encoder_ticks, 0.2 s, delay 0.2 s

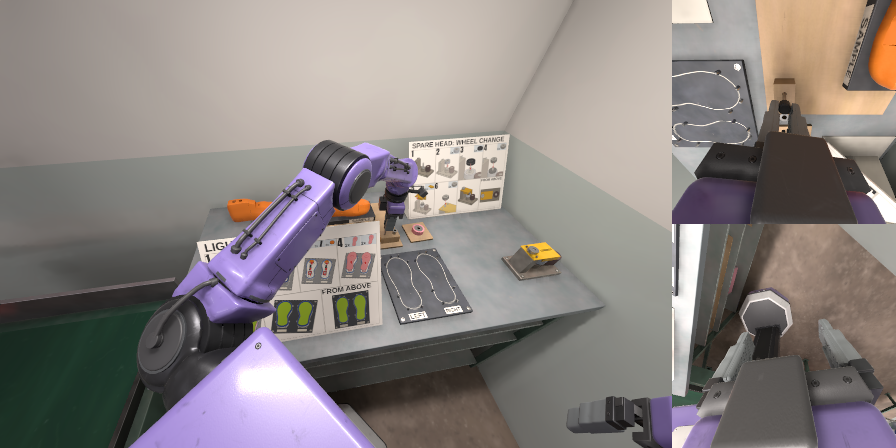R joints 152 67 45 135 -33 -103 90, 354 -235 231, 0 0 -100, 0 -100 0, 94. L joints 116 2 -4 58 22 -69 143, 643 278 88, 0 0 -100, 77 64 0, 16. Torso joints 779. Base. Head 41 45. Camera 111 54 647, 53 47 -71, 66 -75 0
3776,2807,2559,3579,1671,873,3072,94,3371,2066,2005,2706,2303,1267,3680,16,779,0,0,2048,2520,2564

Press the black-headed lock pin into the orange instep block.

3777,2806,2559,3580,1672,873,3073,94,3504,2099,1996,2843,2273,1275,3670,0,779,0,0,2048,2520,2564
